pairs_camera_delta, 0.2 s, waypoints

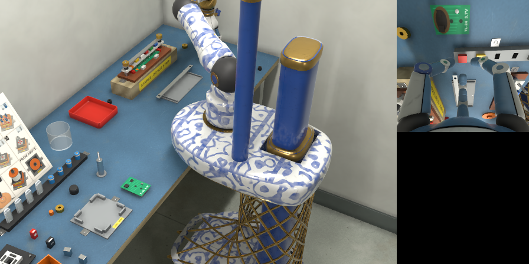R 35 -373 2296, -1 77 64, 48 56 -67, 36, tips 0 -26 147, 22 13 147, -22 13 147. Base. Camera 1275, 0 -77 -64

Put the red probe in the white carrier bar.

position x=-1 y=+10 z=+9 rotation rx=+0.0 ry=-1.1 rz=-1.0 grip=+1 thumb thumb_x=+0 thumb_y=+0 thumb_z=+0 index index_x=+0 index_y=+0 index_z=+0 middle middle_x=+0 middle_y=+0 middle_z=+0 | base forward=+0 left=+0 turn_left=+0.0
